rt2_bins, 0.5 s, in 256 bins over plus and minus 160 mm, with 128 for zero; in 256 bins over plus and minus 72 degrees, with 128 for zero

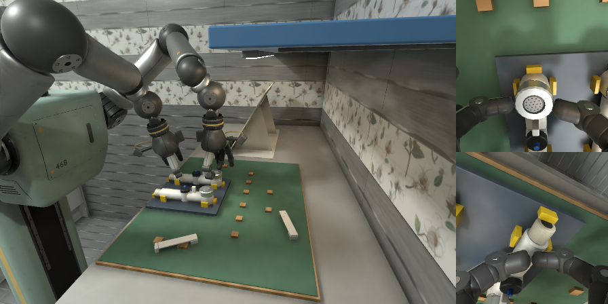R 385 110 49, 24 14 -96, -50 87 0, 0, tips 0 -11 128, 23 98 133, 0 7 128, -23 96 135. L 507 111 61, 1 3 -100, -14 -99 -3, 36, tips 0 29 129, 23 -80 144, 0 -25 130, -23 -81 143. Base. Camera 684 -533 397, -20 91 -37, 98 20 -2

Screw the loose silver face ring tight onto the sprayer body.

0 128 128 128 128 128 128 251 128 128 128 128 128 128 128 128 128 128 128 128 127 128 128 129 128 220 181 128 127 128 128 119 123 128 128 128 128 120 123 128 128 128
